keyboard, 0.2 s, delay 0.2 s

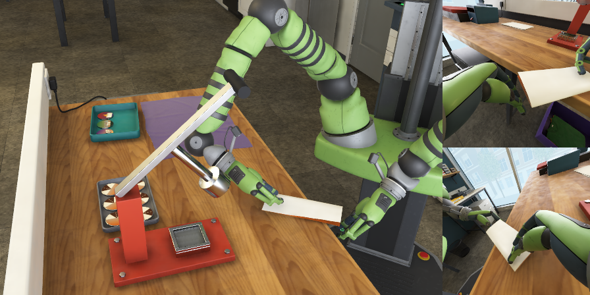R 149 736 960, 74 64 21, 28 0 -96, 10, tips 13 22 146, 15 61 144, 6 33 81. L 318 801 898, -54 82 20, 34 0 94, 10, tips 17 -23 147, 15 -61 144, 6 -35 81. Camera 1634, 0 52 85, 100 0 0

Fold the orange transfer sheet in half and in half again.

R> d9 s2 e7 thumb 1 0 0 L> x1
